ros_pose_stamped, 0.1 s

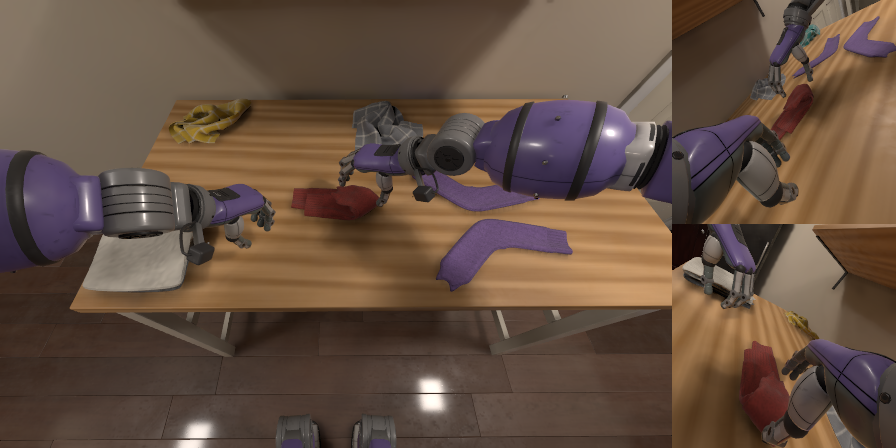R 529 -56 855, 9 14 -99, 53 83 16, 74, tips 15 2 124, 21 91 126, 4 91 125, -13 92 121. L 419 150 862, 1 -1 -100, -82 57 -1, 32, tips 15 -23 124, 21 -70 125, 4 -70 125, -13 -70 121. Base. Head 0 57. Camera 153 0 1307, 54 0 -84, 0 -100 0
right_pose: {position: {x: 0.5295, y: -0.0561, z: 0.8549}, orientation: {x: 0.278, y: 0.957, z: 0.078, w: 0.024}}
right_gripper: {position: 0.0743}
right_thumb: {thumb_x: 0.0153, thumb_y: 0.0021, thumb_z: 0.1243}
right_index: {index_x: 0.0213, index_y: 0.0914, index_z: 0.1257}
right_middle: {middle_x: 0.0042, middle_y: 0.0913, middle_z: 0.1252}
right_ring: {ring_x: -0.0126, ring_y: 0.0922, ring_z: 0.1213}
left_pose: {position: {x: 0.4195, y: 0.1501, z: 0.8624}, orientation: {x: -0.461, y: 0.887, z: -0.003, w: 0.001}}
left_gripper: {position: 0.0317}
left_thumb: {thumb_x: 0.0149, thumb_y: -0.0235, thumb_z: 0.1241}
left_index: {index_x: 0.0210, index_y: -0.0703, index_z: 0.1251}
left_middle: {middle_x: 0.0039, middle_y: -0.0700, middle_z: 0.1251}
left_ring: {ring_x: -0.0127, ring_y: -0.0703, ring_z: 0.1213}
base: {forward: 0.0000, left: 0.0000, turn_left: 0.000}
head: {pan: -0.001, tilt: 0.999}

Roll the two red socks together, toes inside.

right_pose: {position: {x: 0.5295, y: -0.0559, z: 0.8438}, orientation: {x: 0.278, y: 0.958, z: 0.071, w: 0.022}}
right_thumb: {thumb_x: 0.0154, thumb_y: 0.0022, thumb_z: 0.1243}
right_index: {index_x: 0.0212, index_y: 0.0912, index_z: 0.1257}
right_middle: {middle_x: 0.0043, middle_y: 0.0913, middle_z: 0.1252}
right_ring: {ring_x: -0.0125, ring_y: 0.0914, ring_z: 0.1219}
left_pose: {position: {x: 0.4196, y: 0.1501, z: 0.8623}, orientation: {x: -0.461, y: 0.887, z: -0.004, w: 0.001}}
left_index: {index_x: 0.0207, index_y: -0.0700, index_z: 0.1249}
left_middle: {middle_x: 0.0038, middle_y: -0.0701, middle_z: 0.1251}
base: {forward: 0.0000, left: -0.0001, turn_left: 0.000}
